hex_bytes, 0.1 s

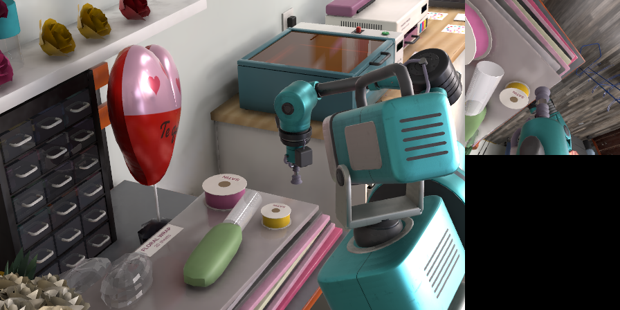R 92 793 1469, 0 100 0, 87 0 49, 40. Camera 957, -3 44 90, 100 6 0

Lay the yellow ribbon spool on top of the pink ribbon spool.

7C27447FF800800800000
